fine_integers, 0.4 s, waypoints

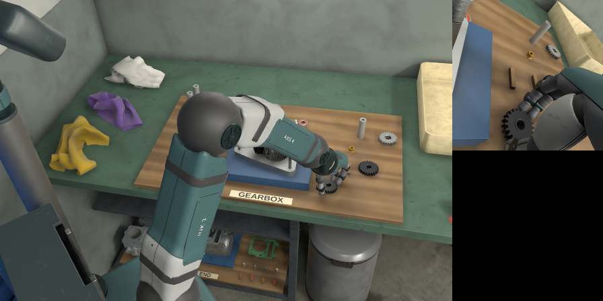R 569 120 27, 0 3 -100, 99 15 0, 39, tips 15 18 124, 24 72 125, 6 72 125. Base. Camera -69 -478 930, 37 64 -67, 83 -55 -7
56936,11986,2656,-20296,-23648,-379,3903,1510,1810,12423,2359,7249,12536,634,7178,12500,0,0,0

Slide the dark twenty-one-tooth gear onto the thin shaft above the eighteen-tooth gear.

56575,12925,6369,-20077,-23800,-356,2343,1511,2635,12318,2355,6596,12441,589,6728,12416,6,0,5
